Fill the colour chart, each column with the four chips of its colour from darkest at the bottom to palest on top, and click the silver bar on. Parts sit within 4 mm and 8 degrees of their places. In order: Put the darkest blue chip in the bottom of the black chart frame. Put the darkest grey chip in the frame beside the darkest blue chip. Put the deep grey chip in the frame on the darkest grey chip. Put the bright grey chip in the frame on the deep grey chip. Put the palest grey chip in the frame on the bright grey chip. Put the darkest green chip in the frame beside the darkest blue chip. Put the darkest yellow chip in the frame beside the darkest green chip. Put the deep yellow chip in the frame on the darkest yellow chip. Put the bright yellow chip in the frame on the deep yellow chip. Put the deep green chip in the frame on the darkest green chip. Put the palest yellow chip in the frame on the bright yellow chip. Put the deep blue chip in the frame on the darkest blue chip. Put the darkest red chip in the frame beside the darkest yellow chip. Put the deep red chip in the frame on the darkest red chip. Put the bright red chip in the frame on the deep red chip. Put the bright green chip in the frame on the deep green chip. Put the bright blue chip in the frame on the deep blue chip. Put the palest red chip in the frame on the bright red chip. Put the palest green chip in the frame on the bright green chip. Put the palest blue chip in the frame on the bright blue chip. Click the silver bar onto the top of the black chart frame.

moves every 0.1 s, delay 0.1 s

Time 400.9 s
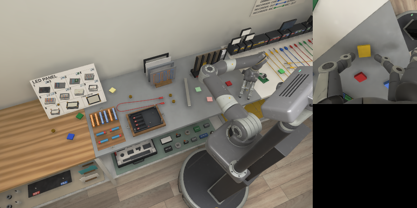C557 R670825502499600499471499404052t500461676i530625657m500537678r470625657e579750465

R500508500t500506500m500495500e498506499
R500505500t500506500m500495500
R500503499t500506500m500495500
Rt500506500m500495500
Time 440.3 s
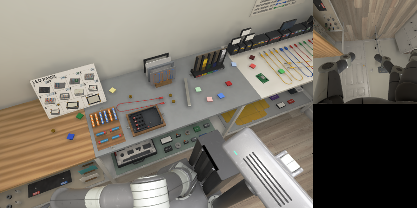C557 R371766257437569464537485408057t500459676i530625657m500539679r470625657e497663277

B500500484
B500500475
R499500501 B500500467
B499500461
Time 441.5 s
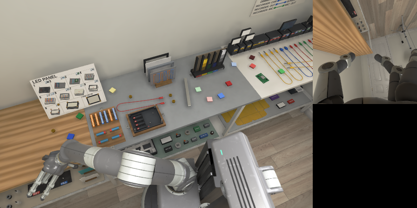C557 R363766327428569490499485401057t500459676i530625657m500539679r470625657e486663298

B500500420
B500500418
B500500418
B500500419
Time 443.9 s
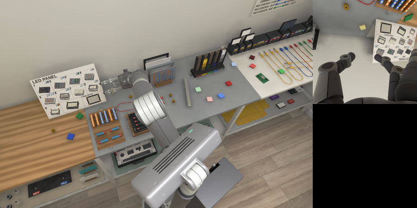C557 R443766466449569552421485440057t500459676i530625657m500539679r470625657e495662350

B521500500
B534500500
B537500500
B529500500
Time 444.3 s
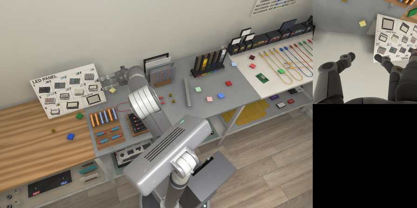C557 R436766474449569552421485441057t500459676i530625657m500539679r470625657e490662357

B514500500
hold
hold
hold
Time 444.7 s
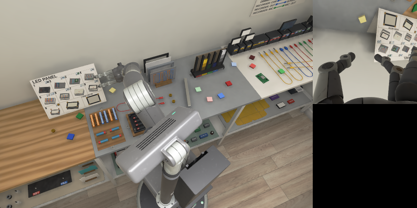C557 R433765478449569552421485441057t500459676i530625657m500539679r470625657e485663363

hold
R496492498499500499500
R490486494499499498500
R478492488497498496500
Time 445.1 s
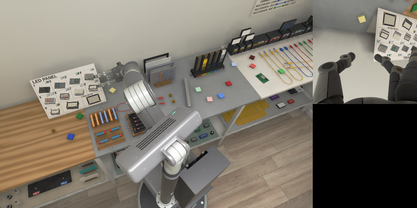C557 R432763478449569551421486440057t500459676i530625657m500539679r470625657e486662362

R468502483495496493500
R461511480494496491500
R460517479493496491500
R460521479493495491500
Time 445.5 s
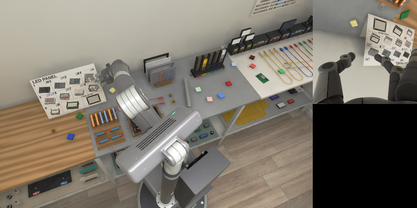C557 R418765470454578543423489437057t500459676i530625657m500539679r470625657e479664358

R461522480493495491500
R462523479493495490500
R462524480494495490500
R463526480493495491500
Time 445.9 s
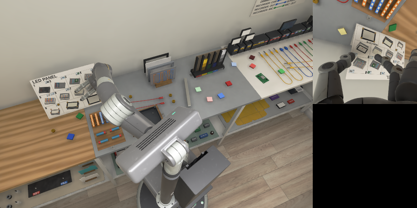C557 R401776460464588531427494432057t500459676i530625657m500539679r470625657e464674356

R463527480493495491500
R464527481493495491500
R464528482493495491500
R465530482493495492500
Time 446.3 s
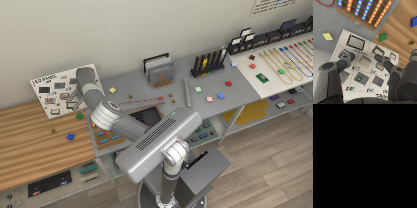C557 R385788451476595519431497427057t500459676i530625657m500539679r470625657e451687357

R466531483493495492500
R466532482493495491500
R468533484494495491500
R473532487494496493500
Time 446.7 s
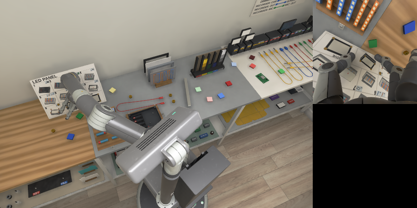C557 R370802443489599508437499423057t500459676i530625657m500539679r470625657e441705364

R479529490494496494500
R487524494496497496500
R493520496497498497500
R496512498
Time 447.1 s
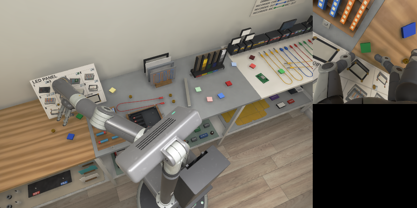C557 R362814439499600501441500420057t500459676i530625657m500539679r470625657e437724374

R498507500
hold
hold
hold
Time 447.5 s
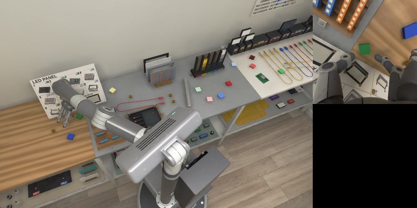C557 R362817438499600499441499419057t500459676i530625657m500539679r470625657e436729376

hold
hold
R498506501
R497512501
R498518501499500499500
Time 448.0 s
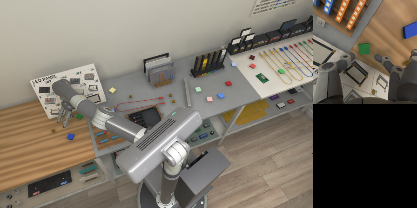C557 R361819439499600499441499419057t500459676i530625657m500539679r470625657e436730377

R499520500t500505500m500495500
R500518500t500506500m500494500
R500513500
R500509500t500506500m500494500
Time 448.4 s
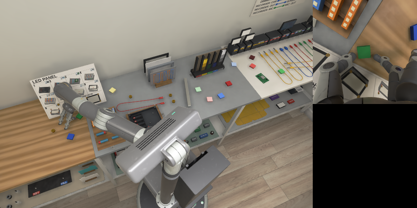C557 R361826439500600499441499419048t500463676i530625657m500535679r470625657e436737379

R500505501t500506500m500494500
Rt500506500m500494500
R499503500t500506500m500494500
Rt500506499m500494499
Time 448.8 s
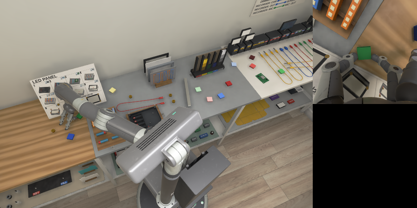C557 R361828439500600499441500419038t500467676i530625657m500529679r470625657e436738379

Rt500503499i500499501r500499501
Rt500506498i500494505m500491497r500495505
Ri500493506r500493506
Rt500507498i500493506r500493506
Ri500492506r500492506
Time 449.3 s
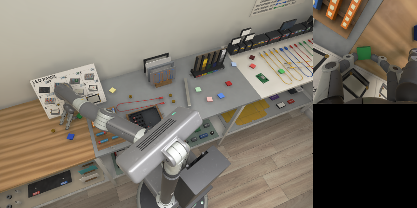C557 R361828439500600499441500419036t500468676i530621660m500527678r470621660e436738380

R499502498i500492506r500492506
R500498496i500492506r500492506
R502491495i500492505r500492505
R506480494
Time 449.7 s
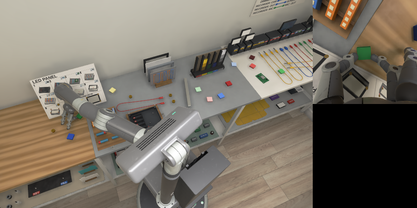C557 R361828439500600499441499419035t500468676i530612667m500527678r470612667e436738379

R510472492
R519467495i500496502r500495503
R529465500500501500500i500495503r500495503
R538466506
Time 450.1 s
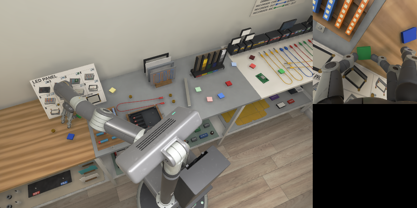C557 R365817436499600499441499419035t500468676i530605671m500527678r470606671e436723371

R543470509500500500500
R545475511502500500500
R547477513503501501500
R548479514505502503500e520462487
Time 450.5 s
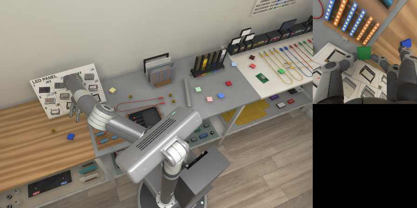C557 R383804440498600500440499420035t500468676i530601674m500527678r470602673e441704364

R549481515506502504500
R549482514507502504500
R549483515508503505500
R549484515508503505500
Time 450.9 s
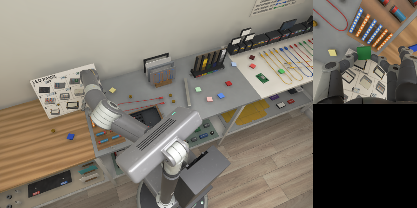C557 R405795446491599509438502422035t500468676i530601674m500527678r470602673e451688358

R550485516508503505500
R549486516508503505500
R550486516508503505500
R550486516508503505500
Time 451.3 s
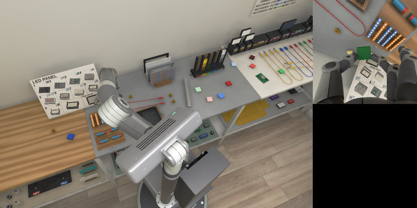C557 R426788454483596522434505425035t500468676i530601674m500527678r470602673e462675355

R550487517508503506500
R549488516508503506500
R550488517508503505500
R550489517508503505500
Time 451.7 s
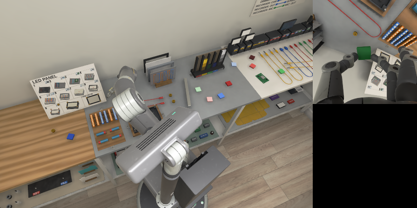C557 R448782461475591534431508428035t500468676i530601674m500527678r470602673e478665356

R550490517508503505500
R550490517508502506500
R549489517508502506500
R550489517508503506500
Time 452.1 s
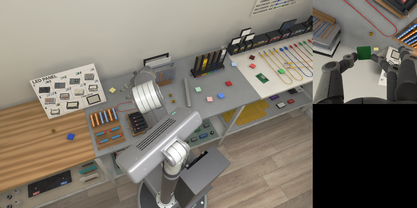C557 R470778469469583546427510432035t500468676i530601674m500527678r470602673e495658361

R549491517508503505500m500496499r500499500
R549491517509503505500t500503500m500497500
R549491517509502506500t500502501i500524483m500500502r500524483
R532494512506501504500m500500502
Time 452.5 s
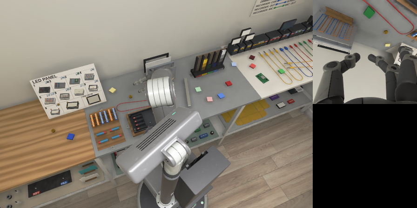C557 R492773477465574557423512437021t500475674i530601674m500519676r470600674e505657364

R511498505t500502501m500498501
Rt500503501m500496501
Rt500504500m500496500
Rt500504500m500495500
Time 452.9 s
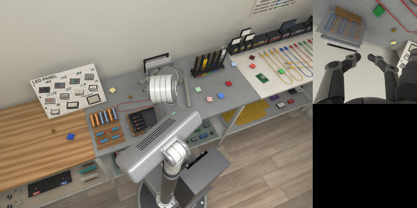C557 R500771480462570561422512438018t500477676i530624658m500517678r470624657e507657367

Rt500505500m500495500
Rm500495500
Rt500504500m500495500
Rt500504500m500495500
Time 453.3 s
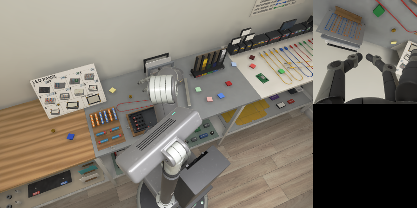C557 R500771480462570561422512438007t500482676i530625657m500512678r470625657e507657367

R500499500t500498500m500506500
R500491500499501500500t500489500m500516500
R500482500497502500500t500480500m500524500
R499476500495504499500t500478500m500524500e507494482
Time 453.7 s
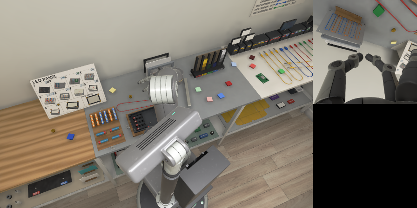C557 R500770481463570561422512439010t500481676i530625657m500515678r470625657e508656366

R497474501493506499500e501495481
R493479502491508499500e491499488
R489495504489510498500e476505500
R485512506487511497500
